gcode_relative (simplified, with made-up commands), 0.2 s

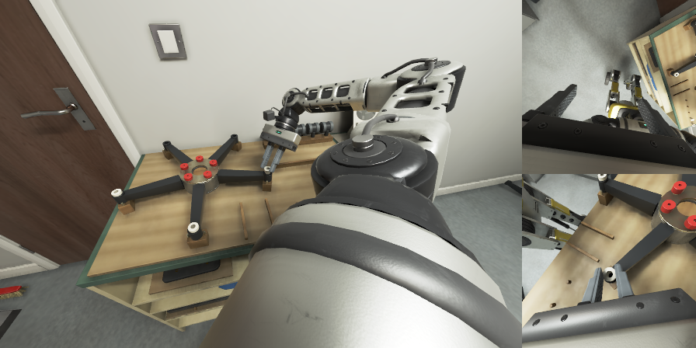R 273 -449 102, 7 64 -77, 99 -11 1, 22. L 295 235 485, 0 0 -100, 0 -100 0, 110. Base. Head -60 42. Camera 82 -72 449, 37 -64 -67, -87 -50 0

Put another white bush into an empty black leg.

T1 G91 G1 X-0.2 Y0.0 Z-5.0 A0.0 B0.0 C0.0 S0.0
